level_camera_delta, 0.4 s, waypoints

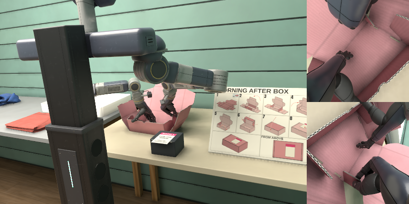R 79 459 1421, 52 82 23, -74 29 61, 0, tips 15 39 124, 17 51 126, 7 44 64, -10 42 57, -21 41 52. L -99 498 1412, -28 92 -28, -64 -40 -65, 96, tips 14 37 105, 21 -130 107, 5 -132 107, -12 -131 104, -31 -125 84. Base. Camera 532, -2 25 97, 100 8 0

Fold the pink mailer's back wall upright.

R490534476497500499501t503524489i505474487m500501498r499501499l500500500 L499514501501499499500t501491507i500500499m498501501r500500500l500500500 B500500500
